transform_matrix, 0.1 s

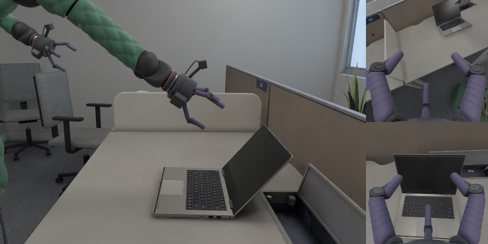R 576 -714 256, 60 -59 -55, -41 -81 42, 102. L 492 22 382, 44 -77 -46, -78 -58 22, 102. Camera -143 -1269 445, 70 67 -24, 69 -72 1
right matrix: 0.689 -0.409 0.598 0.576 0.027 -0.810 -0.585 -0.714 0.724 0.420 -0.547 0.256; gripper: 0.102
left matrix: 0.440 -0.781 0.442 0.492 -0.261 -0.583 -0.770 0.022 0.859 0.223 -0.460 0.382; gripper: 0.102

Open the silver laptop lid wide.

done
